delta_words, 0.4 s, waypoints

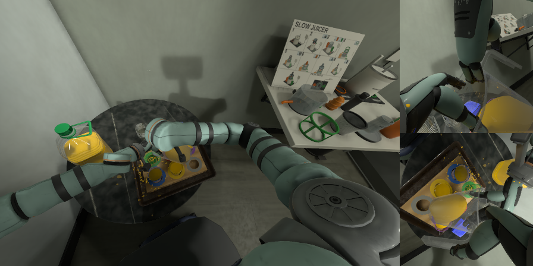R -1 486 275, 63 59 51, -71 70 7, 44, tips 13 11 105, 17 67 106, 4 69 106. L -69 541 276, 57 79 22, -12 35 -93, 81, tips 11 8 104, 17 -91 103, 4 -94 103. Base. Head -29 39. Camera 1171, 14 83 54, 99 -17 0

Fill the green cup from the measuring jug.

R left 13 up 4 tipright 7 close 15t505534490i500476495m500484496 L left 5 down 9 tipnear 1 tipright 7 close 1t501527484i501499499m495474487 B500500500 E501500
